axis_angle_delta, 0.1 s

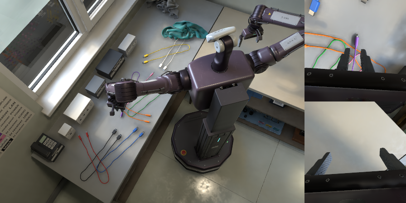R 329 -336 233, 0 0 -100, 0 100 0, 110. L 158 563 93, 0 0 -100, 45 89 0, 24. Base. Camera -542 388 1561, 43 -3 -90, -23 -97 -8

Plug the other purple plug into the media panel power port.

right position: 0.0 0.0 0.0; rotation: 0.60 -0.80 0.06 0.1
left position: 0.1 0.0 -1.0; rotation: -0.21 0.09 -0.97 0.1; gripper: 2.4
base: 0.0 0.0 0.0
